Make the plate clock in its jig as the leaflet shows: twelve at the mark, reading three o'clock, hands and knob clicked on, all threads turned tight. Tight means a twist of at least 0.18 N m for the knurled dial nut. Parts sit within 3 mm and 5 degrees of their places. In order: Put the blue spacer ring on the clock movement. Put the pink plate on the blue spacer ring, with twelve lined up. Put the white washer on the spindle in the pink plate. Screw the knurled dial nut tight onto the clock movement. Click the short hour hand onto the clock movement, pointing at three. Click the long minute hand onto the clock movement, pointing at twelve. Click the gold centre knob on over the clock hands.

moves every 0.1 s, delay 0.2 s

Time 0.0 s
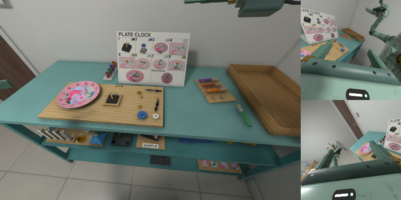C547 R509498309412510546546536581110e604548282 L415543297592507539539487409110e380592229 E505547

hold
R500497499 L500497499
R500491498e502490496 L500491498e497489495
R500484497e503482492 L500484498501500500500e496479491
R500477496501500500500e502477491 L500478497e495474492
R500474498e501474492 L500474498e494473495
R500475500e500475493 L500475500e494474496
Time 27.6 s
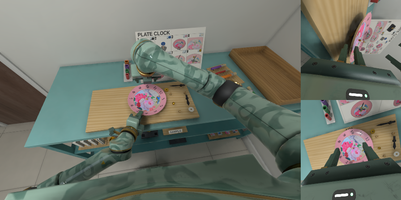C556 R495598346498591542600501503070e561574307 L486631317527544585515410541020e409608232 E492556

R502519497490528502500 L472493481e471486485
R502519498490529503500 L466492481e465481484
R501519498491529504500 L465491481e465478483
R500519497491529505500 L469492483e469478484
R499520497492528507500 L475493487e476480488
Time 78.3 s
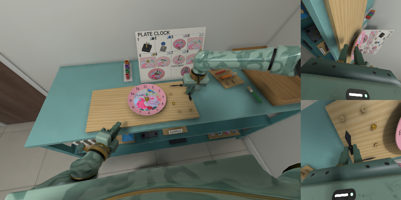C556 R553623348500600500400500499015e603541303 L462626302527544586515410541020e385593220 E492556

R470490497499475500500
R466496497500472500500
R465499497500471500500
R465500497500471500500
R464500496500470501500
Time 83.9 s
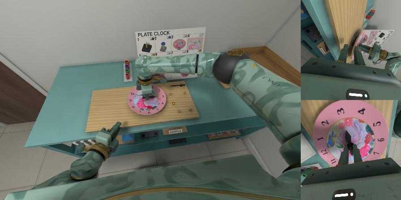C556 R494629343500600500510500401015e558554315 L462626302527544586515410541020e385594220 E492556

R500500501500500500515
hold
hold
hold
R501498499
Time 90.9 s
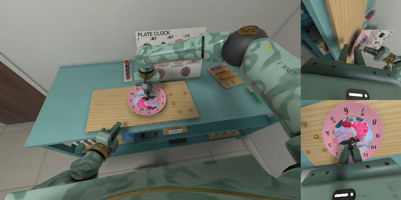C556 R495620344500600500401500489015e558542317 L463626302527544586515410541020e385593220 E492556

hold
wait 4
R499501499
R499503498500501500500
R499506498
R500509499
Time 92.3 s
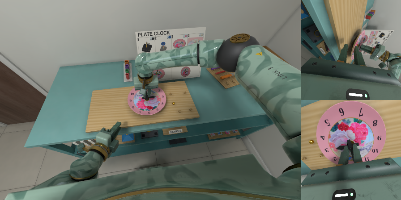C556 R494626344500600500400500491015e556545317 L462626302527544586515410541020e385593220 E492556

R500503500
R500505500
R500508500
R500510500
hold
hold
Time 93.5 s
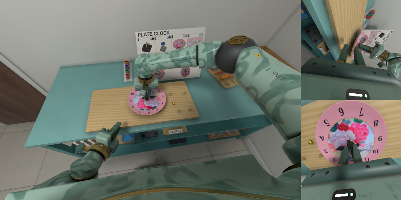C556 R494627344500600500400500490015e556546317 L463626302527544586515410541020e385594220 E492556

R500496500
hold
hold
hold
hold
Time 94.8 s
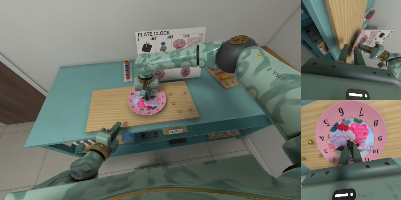C556 R494627344500600500400500491030e557546317 L462626302527544586515410541020e385593220 E492556

hold
R501497499
R501486499
R501475500500499500500
R503474499499492499500
R507481498497484498504
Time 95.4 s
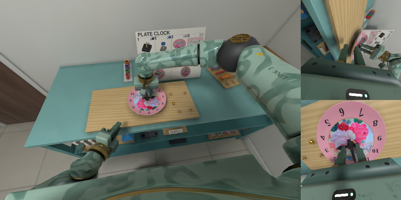C556 R494623344500600500400500490030e558542317 L463626302527544586515410541020e385593220 E492556

R511489498496477497500
R514494498496471497500e506498500
R516497497495465497500e507500500
R518499497494461496500
R519500497494459496500
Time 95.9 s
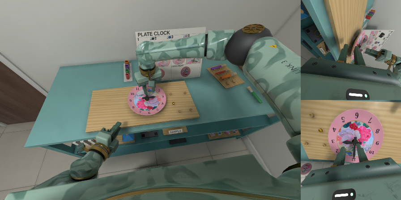C556 R500615343505600496413502451034e561540317 L463626302527544586515410541020e385594220 E492556

R520499497495458496500
R521499498496458495500
R520499499498458493500
R520500499500458493500
R519500499501458493500
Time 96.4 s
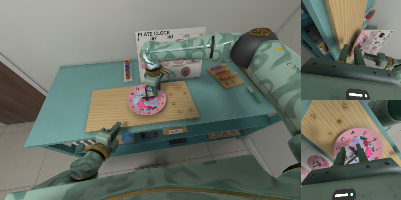C556 R511615341517598496474501403034e566542316 L462625302527544586515410541020e385593220 E492556

R519499500501458493500
R519499500501458494500
R518499501502459494500
R517500501503458495500
R516500500504458496500
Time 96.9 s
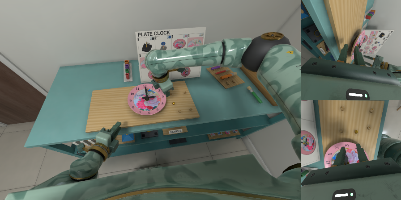C556 R521614341525595517552502415034e577545314 L463625302527544586515410541020e385593220 E492556

R515499500505459498500
R514500500505460498500
R512502499505462498500
R510503499505468499500
R508505499504474499500
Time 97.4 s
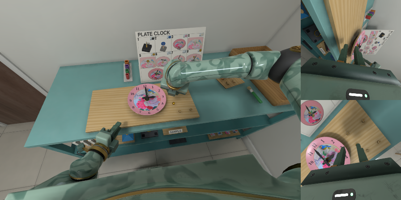C556 R529614341508591540597502476034e597550305 L462625302527544586515410541020e385593220 E492556

R507510499503480499500
R505515499502484499500
R503521499501491500500
R501524499501497500500
R501524500500499500500
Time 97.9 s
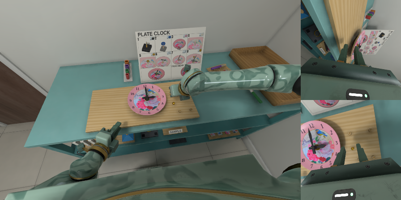C556 R533620341492588546598500518034e606554298 L462625302527544586515410541020e385593220 E492556

R500522500
R500514499
hold
hold
hold
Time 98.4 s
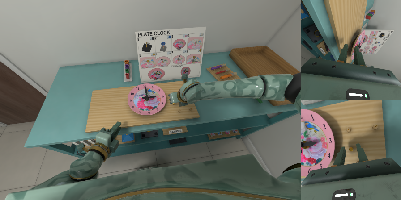C556 R534631341491588546598500519034e605558297 L462625302527544586515410541020e385593220 E492556

hold
R498506500
R497513500
R498515500
R500512500
R500507499
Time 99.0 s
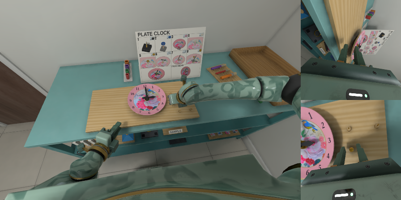C556 R533634341491588546598500519034e603561297 L463626302527544586515410541020e385593220 E492556

hold
hold
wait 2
R500500500501500500473
hold
hold
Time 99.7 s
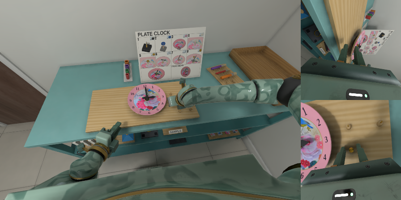C556 R533637341491588546598500519034e603562297 L462625302527544586515410541020e385593220 E492556

R500499500
R500492500
R500480500
R500471500e505482503
R499467500
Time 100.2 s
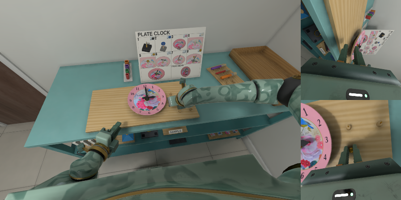C556 R533635341491588547598500519014e604560297 L462625302527544586515410541020e385593219 E492556

R494467501499500500500
R484470502499499500500
R471479503500497500500
R460490504500495500500
R453497505500495500500
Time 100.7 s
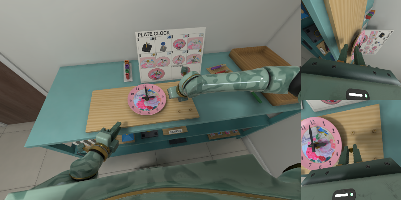C556 R528618342490588546598500520014e600552302 L462626302527544586515410541020e385594220 E492556

R450499505500495500500
R453499504501495500500
R457499503501495500500
R467503502500496501500
R482509501500498501500
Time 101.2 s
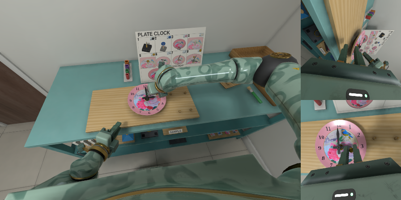C556 R502617345486588545596500530014e579554312 L463626302527544586515410541020e385594220 E492556

R493510501
R499505500
hold
hold
hold
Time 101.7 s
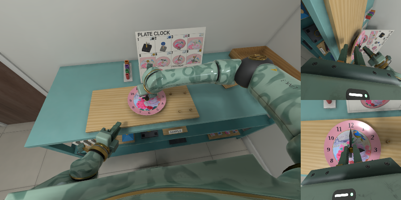C556 R495620346485588545595500532014e574557312 L462626302527544586515410541020e385594220 E492556

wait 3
R498500499
R496501498
R497503498
R499505499
R500506500
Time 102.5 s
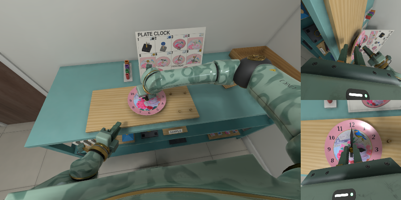C556 R494621345485588545595500532014e573557312 L463626302527544586515410541020e385593220 E492556

R501506500
hold
hold
R500500500
hold
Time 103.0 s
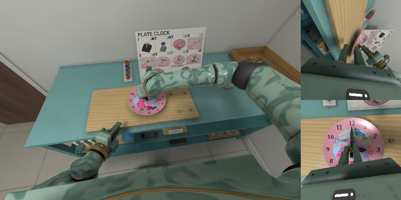C556 R494623345485588545595500532014e573559312 L462626302527544586515410541020e385593220 E492556

hold
R500502501
R500505501
R500507501
R500509502
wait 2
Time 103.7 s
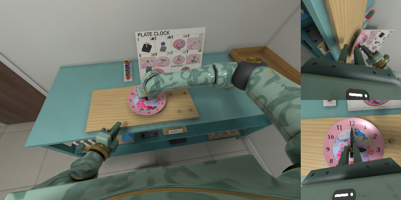C556 R494623346484588545595500532014e573559313 L462626303527544586515410541020e385594220 E492556

R500508501
R500507501
R500504501
R500501500
R500498500
R500496500
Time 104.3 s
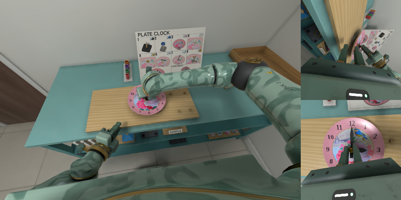C556 R494623346485588545595500532014e573559312 L462626302527544586515410541020e385594220 E492556

R500496500
hold
hold
hold
hold
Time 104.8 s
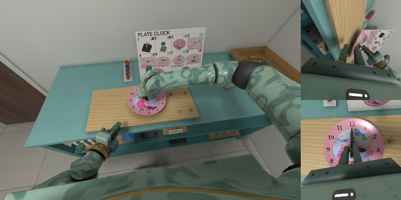C556 R494622345485588545595500532014e573558312 L462626302527544586515410541020e385593220 E492556

hold
hold
R500496500
R500493500
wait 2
R500503499
R500506499
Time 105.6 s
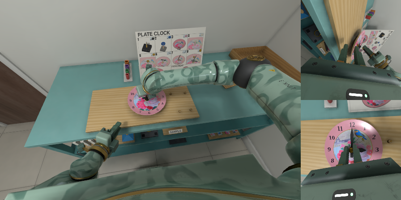C556 R494621345485588545595500532014e573557313 L462626302527544586515410541020e385593220 E492556

R500506500
R500505500
hold
hold
hold
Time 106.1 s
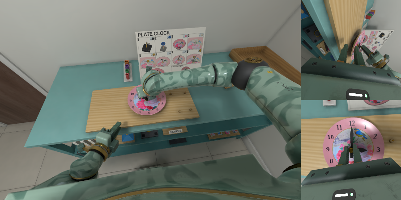C556 R494623345485588545595500532014e573559312 L462626302527544586515410541020e385593220 E492556

R500500500500500500510
hold
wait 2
R500496500
R501490500498500499500
R501489499494500497500
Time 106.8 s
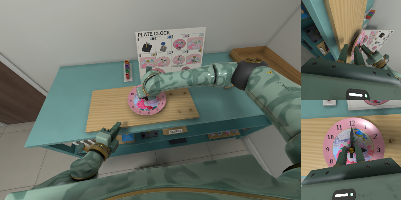C556 R494623345485588544595500532024e573559312 L462626302527544586515410541020e385594220 E492556

R501494498489500496500
R500498499486500495500
R500499498485500494500
R501499498485500494500
R501499498484500494500
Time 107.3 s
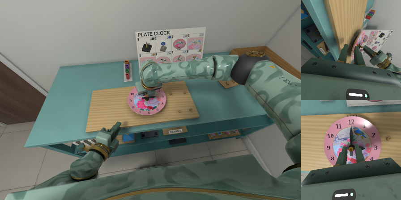C556 R494620345490595528595500532024e568553314 L462626302527544586515410541020e385594220 E492556

R501498498485500495500
R500498498488500496500
R500499498492500497500
R500499499496500498500
hold
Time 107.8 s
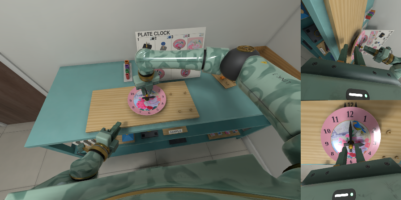C556 R494620344499600502595500533024e561552315 L463626302527544586515410541020e385594220 E492556

hold
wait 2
R501500500500500500476
hold
hold
R500499499
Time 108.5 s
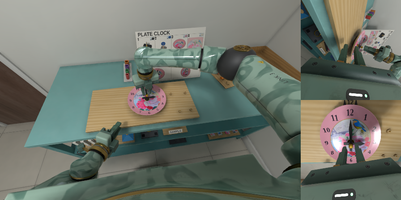C556 R495620344500600500595500533007e560552315 L463626302527544586515410541020e385593220 E492556

R500501499
R500504499
R500508499
R500510499
R500510500
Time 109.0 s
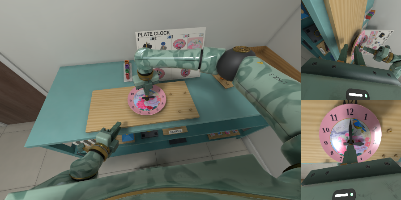C556 R494622344500600500595500533000e560553315 L462626302527544586515410541020e385593220 E492556

R501514499
R501515499
R501515500
hold
hold
R501511500
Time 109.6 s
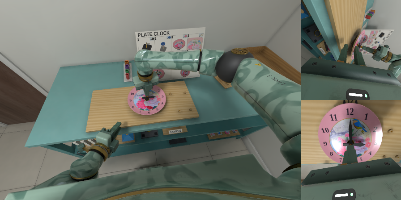C556 R494622344500600500595500533000e559554316 L462626303527544586515410541020e385594220 E492556

R500503500
R500499500
R500497500
R500496499501500500524
hold
R500499500500500500500
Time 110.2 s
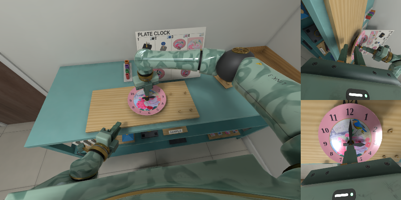C556 R495621343500600500595500533000e560553315 L463626302527544586515410541020e385593219 E492556

hold
R500503500
R501509499
R501510499
R500506500
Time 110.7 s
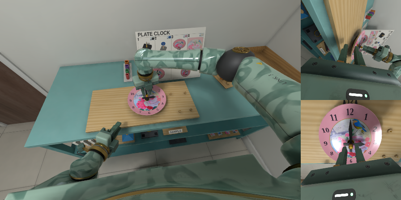C556 R494622344500600500595500533024e560553315 L462626302527544586515410541020e385593220 E492556

hold
hold
R500499499500500500482
hold
hold
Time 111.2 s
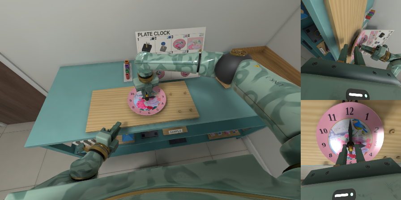C556 R495624344500600500595500533022e559555315 L463626302527544586515410541020e385593220 E492556

hold
hold
R500497500
R500496500
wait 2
R500497500
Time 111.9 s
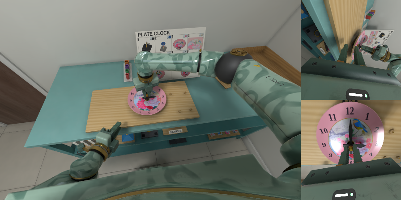C556 R495624343500600500595500533014e560554315 L463626302527544586515410541020e385593220 E492556

hold
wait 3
R500500499
R500502499
hold
R500499500500500500518
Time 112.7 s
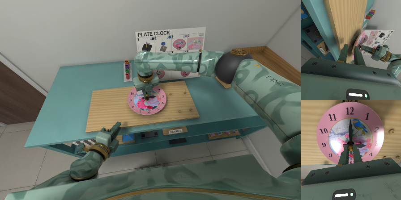C556 R495624343500600500595500533014e560555315 L462626302527544586515410541020e385593220 E492556

hold
hold
hold
R500498499500500500518
R500488499
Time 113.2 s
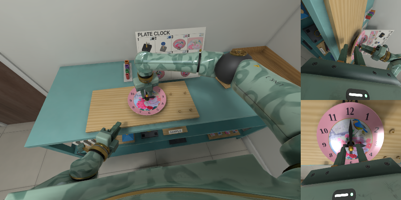C556 R495624344500600500595500533032e559555315 L462626302527544586515410541020e385593220 E492556

R501477500501500501500e505483504
R502471498504500503500
R503470496507500504500
R504473494510500506500
R505477494513500508500
